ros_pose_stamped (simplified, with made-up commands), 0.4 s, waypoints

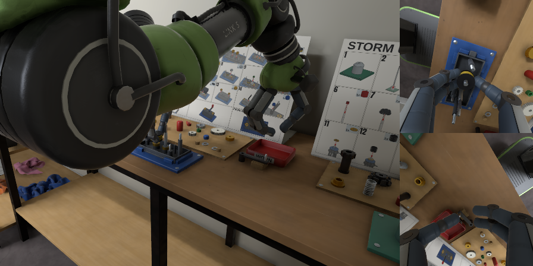R 451 -255 111, 0 0 -100, -82 58 0, 21, tips 0 -20 129, 12 18 130, -12 19 130. L 405 20 51, 0 4 -100, 98 20 0, 23, tips 0 21 145, 12 -19 146, -12 -19 146. Base. Camera -50 -405 302, 78 51 -37, 56 -83 5
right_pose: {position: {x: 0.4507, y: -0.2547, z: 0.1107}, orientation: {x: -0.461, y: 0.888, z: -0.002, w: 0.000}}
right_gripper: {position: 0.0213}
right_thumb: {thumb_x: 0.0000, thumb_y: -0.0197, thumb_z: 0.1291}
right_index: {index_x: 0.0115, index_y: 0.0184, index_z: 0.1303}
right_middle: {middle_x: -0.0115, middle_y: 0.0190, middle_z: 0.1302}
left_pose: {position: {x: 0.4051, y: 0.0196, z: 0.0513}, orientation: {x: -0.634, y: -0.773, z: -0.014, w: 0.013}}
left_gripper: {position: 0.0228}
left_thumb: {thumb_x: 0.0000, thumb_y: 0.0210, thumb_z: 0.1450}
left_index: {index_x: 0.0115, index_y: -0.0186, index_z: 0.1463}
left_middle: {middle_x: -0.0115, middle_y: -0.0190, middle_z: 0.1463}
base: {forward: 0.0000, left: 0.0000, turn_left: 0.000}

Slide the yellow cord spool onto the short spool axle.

right_pose: {position: {x: 0.4507, y: -0.2546, z: 0.1107}, orientation: {x: -0.461, y: 0.887, z: -0.002, w: 0.000}}
right_gripper: {position: 0.0207}
right_thumb: {thumb_x: 0.0000, thumb_y: -0.0198, thumb_z: 0.1291}
right_index: {index_x: 0.0115, index_y: 0.0183, index_z: 0.1304}
right_middle: {middle_x: -0.0115, middle_y: 0.0191, middle_z: 0.1303}
left_pose: {position: {x: 0.4049, y: 0.0195, z: 0.0434}, orientation: {x: -0.634, y: -0.773, z: -0.014, w: 0.013}}
left_gripper: {position: 0.0082}
left_thumb: {thumb_x: 0.0000, thumb_y: 0.0129, thumb_z: 0.1425}
left_index: {index_x: 0.0115, index_y: -0.0132, index_z: 0.1449}
left_middle: {middle_x: -0.0115, middle_y: -0.0126, middle_z: 0.1443}
base: {forward: -0.0001, left: 0.0000, turn_left: 0.000}
